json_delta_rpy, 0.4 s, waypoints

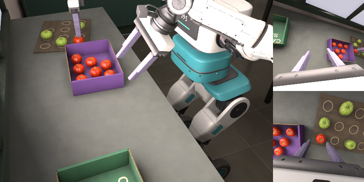R 522 -342 92, -1 1 -100, -21 -98 -1, 69. L 482 222 224, 46 -32 -83, 10 -91 41, 75. Base. Camera 714 852 673, -30 -71 -63, -92 39 0

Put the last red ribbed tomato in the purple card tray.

{"right": {"position": {"x": 4.8, "y": -17.2, "z": -1.1}, "rotation": {"roll": -0.6, "pitch": -0.4, "yaw": -1.6}}, "left": {"position": {"x": -0.1, "y": 0.2, "z": 0.0}}}
